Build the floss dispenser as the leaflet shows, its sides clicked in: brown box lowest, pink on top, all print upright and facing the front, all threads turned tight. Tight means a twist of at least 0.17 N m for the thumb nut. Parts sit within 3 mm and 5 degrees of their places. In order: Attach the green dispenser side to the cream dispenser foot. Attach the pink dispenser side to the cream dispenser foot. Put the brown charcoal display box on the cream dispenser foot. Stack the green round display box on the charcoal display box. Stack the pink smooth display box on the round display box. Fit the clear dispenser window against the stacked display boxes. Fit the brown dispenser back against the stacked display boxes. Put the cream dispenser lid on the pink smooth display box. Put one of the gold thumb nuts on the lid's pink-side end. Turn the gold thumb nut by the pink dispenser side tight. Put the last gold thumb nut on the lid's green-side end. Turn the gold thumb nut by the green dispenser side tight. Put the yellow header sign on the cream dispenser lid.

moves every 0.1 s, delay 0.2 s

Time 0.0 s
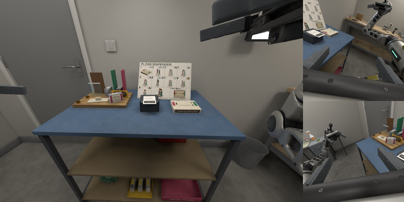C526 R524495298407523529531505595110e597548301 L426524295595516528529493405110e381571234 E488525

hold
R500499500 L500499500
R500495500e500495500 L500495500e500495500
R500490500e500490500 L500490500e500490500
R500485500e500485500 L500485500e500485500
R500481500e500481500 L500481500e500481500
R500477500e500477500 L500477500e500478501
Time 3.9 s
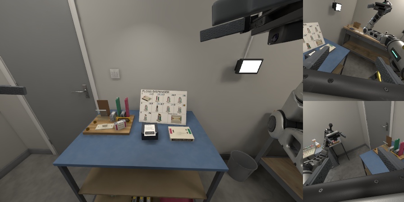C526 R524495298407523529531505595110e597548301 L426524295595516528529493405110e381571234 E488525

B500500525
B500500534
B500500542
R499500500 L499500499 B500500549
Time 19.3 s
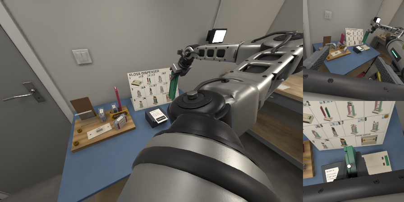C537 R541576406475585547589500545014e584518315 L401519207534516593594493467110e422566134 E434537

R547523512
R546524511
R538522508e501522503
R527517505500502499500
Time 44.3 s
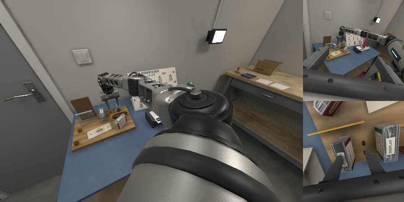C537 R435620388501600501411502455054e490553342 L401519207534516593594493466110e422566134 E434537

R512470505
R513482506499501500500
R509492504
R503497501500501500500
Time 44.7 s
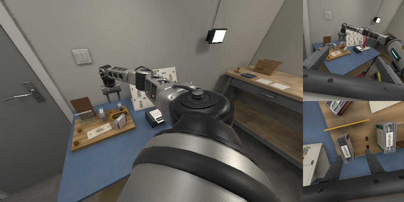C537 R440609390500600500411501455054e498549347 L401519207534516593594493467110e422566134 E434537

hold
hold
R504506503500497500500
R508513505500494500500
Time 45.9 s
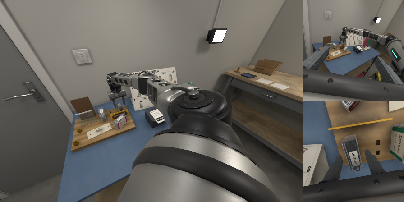C537 R444624392499600500414500449054e498555346 L401519207534516593594493467110e422566134 E434537

R500500500
R500500500
R500500500500500500497
hold
R500500500500500500497
hold
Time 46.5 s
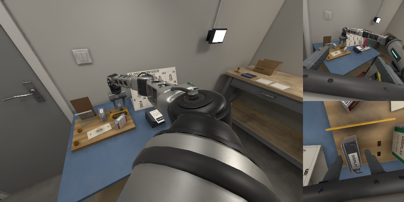C537 R444624392499600500414500449051e498555345 L401519207534516593594493467110e422566134 E434537

R500500500500500500497
R500500500
R500500500500500500497
hold
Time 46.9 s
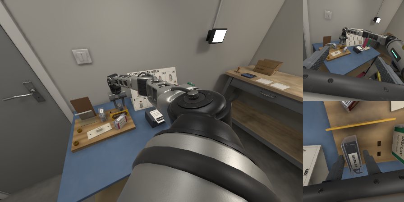C537 R444625392499600500414500449045e498555345 L401519207534516593594493467110e422566134 E434537

R500500500500500500497
hold
R500500500500500500497
hold
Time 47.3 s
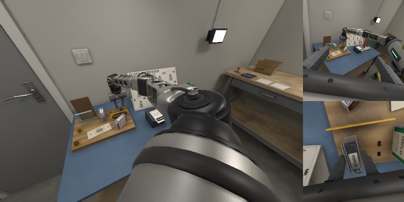C537 R444625392499600500414500449039e498555345 L401519207534516593594493467110e422566134 E434537

R500500500500500500497
hold
R500500500500500500497
hold
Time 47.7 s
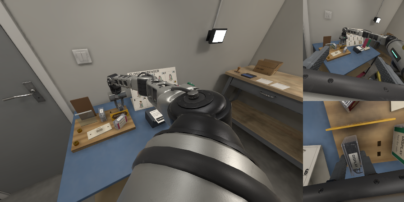C537 R444624392499600500414500449033e498555345 L401519207534516593594493467110e422566134 E434537

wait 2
R501490500500501500497
R502478500500502500500
R504463501500506501500
R507453500499510501500
R513450501498514502500
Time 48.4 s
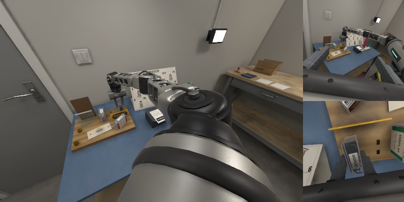C537 R445618392499600500413500451033e502552348 L401519207534516593594493467110e422566134 E434537

R520453501499516503500
R528458502499517503500
R534463502499518503500
R540470503499518503500
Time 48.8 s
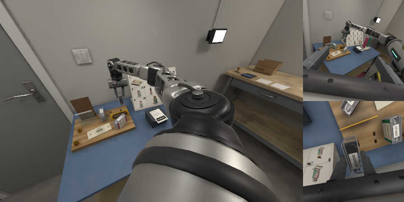C537 R450599392496600500405497468033e511546351 L401519207534516593594493466110e422566134 E434537

R544475503499518503500
R548480504499518503500
R549484504500518503500
R549486504500518503500
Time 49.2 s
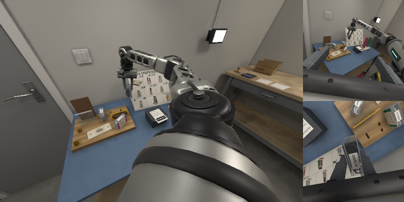C537 R467585393492600501400492495033e530540352 L401519207534516593594493466110e422566134 E434537

R550487504500518503500
R551489505500518502500
R551489505500518502500
R550489505501518503500
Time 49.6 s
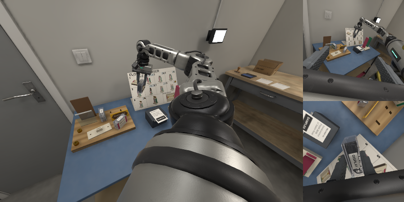C537 R489579395487599504403487522033e550535347 L401519207534516593594493466110e422566134 E434537

R551489504501518503500
R551490504501518502500
R551490505501518502500e527495477
R551489506502518502500e524498478
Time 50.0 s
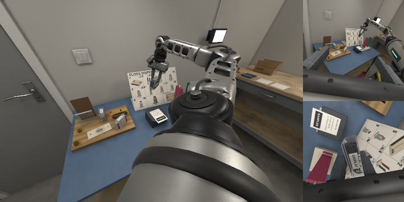C537 R514574397485598509415482550033e569528335 L401519207534516593594493466110e422566134 E434537

R552489505502518502500
R551489505502518502500
R551489505502518502500
R551492505502518501500
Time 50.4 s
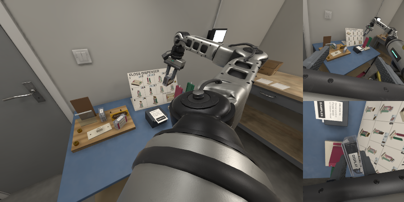C537 R534570399485598515430478568033e576527328 L401519207534516593594493467110e422566134 E434537

R549496505502517501500
R537504504502512501500e509505488
R522511502502507500500
R510509501501504500500
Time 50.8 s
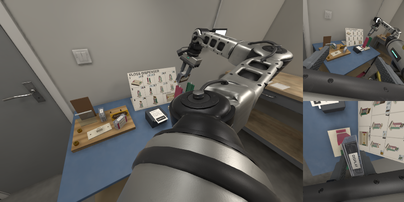C537 R558567401488597523454474585033e583526320 L401519207534516593594493467110e422566134 E434537

hold
hold
hold
R499504500
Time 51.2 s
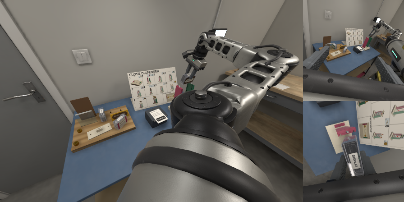C537 R562570402488596525458473587033e584528318 L401519207534516593594493467110e422566134 E434537

R498507500
R499508499
R500508500
R501509500
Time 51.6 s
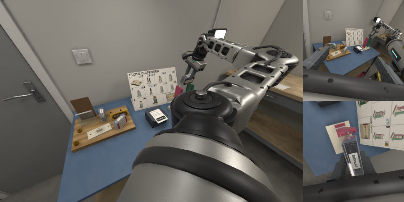C537 R562572401488596525458473587033e584528318 L401519207534516593594493467110e422566134 E434537

R500509500
R500509500
R500508500
R500505500
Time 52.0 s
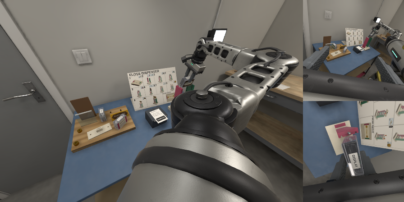C537 R562576402488596525458473587033e585529318 L401519207534516593594493467110e422566134 E434537

hold
hold
hold
R500510500
R500522500
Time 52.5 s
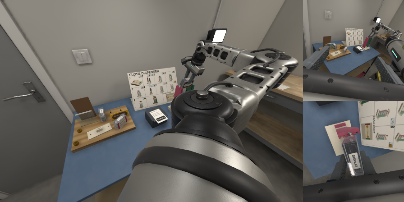C537 R562577402488596525458473587033e585529318 L401519207534516593594493467110e422566134 E434537

R500533499
R500541499e501513500
R501544500e500515501
R501545501e498514505
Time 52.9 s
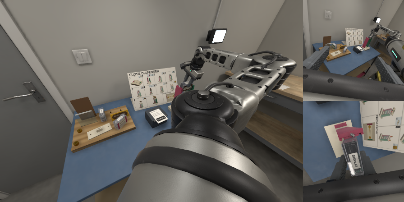C537 R562588401488596525458473587033e585533318 L401519207534516593594493467110e422566134 E434537

R500545500e496512505 Le500499500
R499544500e495512507
R501542500e495514506
R501538499
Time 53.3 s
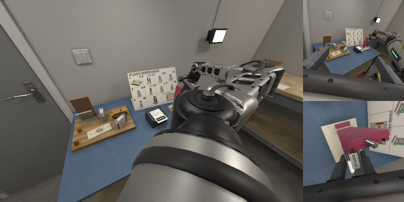C537 R562608402488596525458473587033e584539320 L401519207534516593594493467110e422566134 E434537

R500527499
R500516500500500500513
R500507500
hold
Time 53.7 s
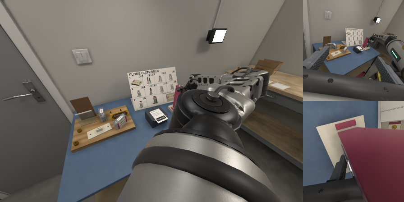C537 R562622401488596525458473587033e582543323 L401519207534516593594493467110e422565134 E434537

R500500500
R500500500500500500513
hold
R500500500500500500512
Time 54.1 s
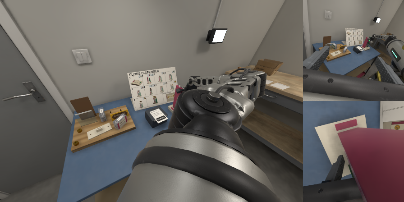C537 R562624402488596525458473587046e581543323 L401519207534516593594493467110e422565134 E434537

hold
R500498500
R500490500
R500480500
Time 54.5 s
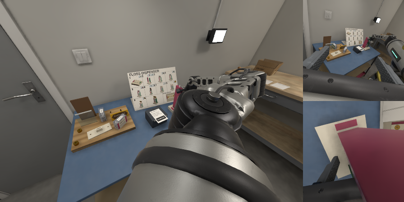C537 R562624402488596525458473587071e581543323 L401519207534516593594493467110e422566134 E434537

R500467500
R500457500e507487491
R500453500e507488492
R500454500e503487495
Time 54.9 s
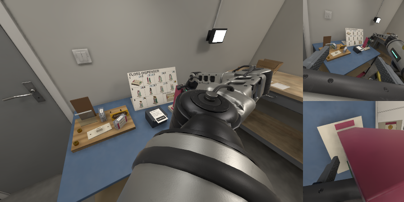C537 R562615402488596525458473587071e583539321 L401519207534516593594493467110e422566134 E434537

R500463500e502490497
R499474500
R500486500
R500496500
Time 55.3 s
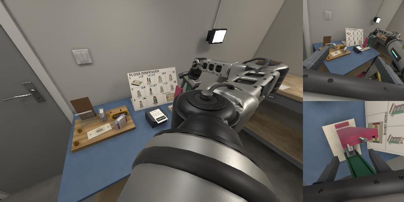C537 R562596402488596525458473587071e585534318 L401519207534516593594493467110e422566134 E434537

hold
hold
R497491498500499500500
R492481496500497500500
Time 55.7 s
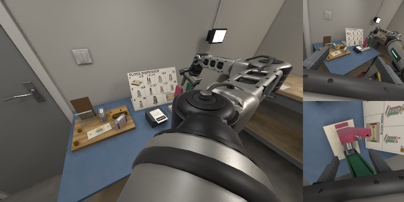C537 R562593401488596525458473587071e585533318 L401519207534516593594493467110e422566134 E434537

R482474490499493499500
R470473484498489499500
R460481479498486499500e499495501
R454492478497485498497e496499506
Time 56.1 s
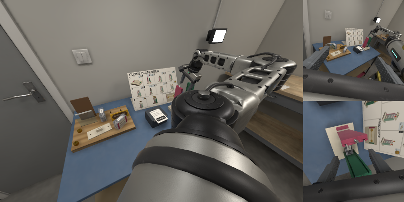C537 R556584398487597523451474583071e585530317 L401519207534516593594493467110e422566134 E434537

R451501479497484498500e494500509
R451506480498484498497e491500513
R451508481498484499500e490502514
R451509482498484499497
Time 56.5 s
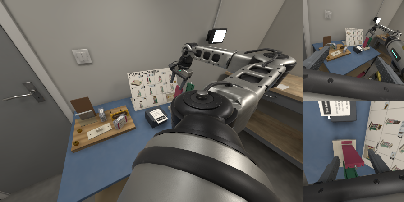C537 R536581389486598516433479571065e583529321 L401519207534516593594493467110e422566134 E434537

R451511484498484498500
R451512485498484498497
R450512486498484498500
R451512487499485498497
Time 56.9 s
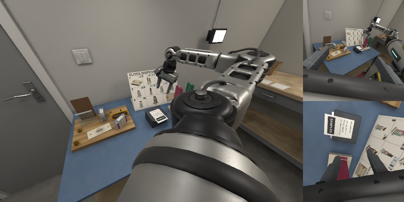C537 R515586382486598510417483553059e575530330 L401519207534516593594493467110e422566134 E434537

R451513488499485498500
R451513489499484498497
R450513490499484497500
R450513491499484497497
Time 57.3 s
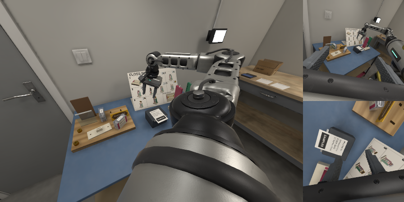C537 R496590377487599505407486535056e565532338 L401519207534516593594493467110e422566134 E434537

R450513493500484498500
R451512494500484498497
R450512495500484498500e451512512
R450512496500485497497e448510508
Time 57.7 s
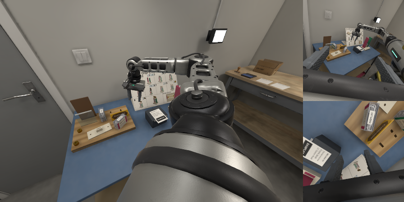C537 R474596373490600501401490512050e547537348 L401519207534516593594493467110e422566134 E434537

R449511497501485497500e446508504
R449511498501484498497
R449510500501484498500
R450511501501484498500
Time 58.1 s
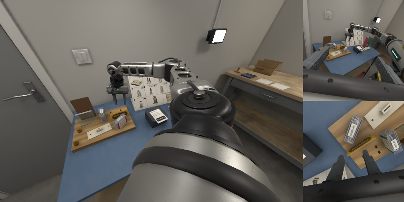C537 R449602371495600499401495485041e518543352 L401519207534516593594493467110e422566134 E434537

R451510503501485498500
R453509504501486498500
R462508504501490499500
R474507504501494500500
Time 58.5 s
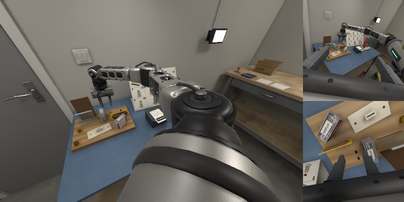C537 R430606372499600499406499465041e498546347 L401519207534516593594493467110e422566134 E434537

R487504503501497500500
hold
R499500501
R500500501
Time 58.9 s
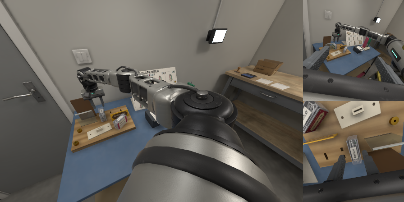C537 R418609373501600500411500454041e480547338 L401519207534516593594493467110e422566134 E434537

hold
R500501500
R501508500
R501518500499499499500
